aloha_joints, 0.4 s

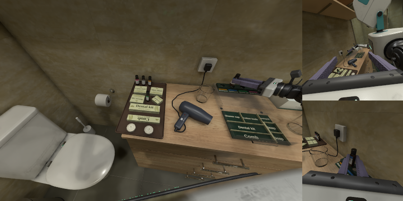R joints 13 56 18 55 -66 66 -78, 557 -594 119, 87 41 -28, 42 -91 -1, 24. L joints 1 45 56 126 -35 92 -32, 249 255 383, 18 -98 -7, -98 -18 -9, 128. Torso joints 371. Base. Camera 148 -14 489, 66 -11 -74, -17 -99 0
[0.012, 0.780, 0.979, 2.201, -0.604, 1.614, -0.551, 1.00, 0.234, 0.978, 0.315, 0.953, -1.149, 1.155, -1.356, 0.19, 0.371, 0.000, 0.000, 0.000]

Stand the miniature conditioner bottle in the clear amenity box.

[0.012, 0.780, 0.978, 2.201, -0.604, 1.614, -0.551, 1.00, 0.329, 0.981, 0.268, 0.826, -1.155, 1.184, -1.411, 0.16, 0.371, 0.000, 0.000, 0.000]
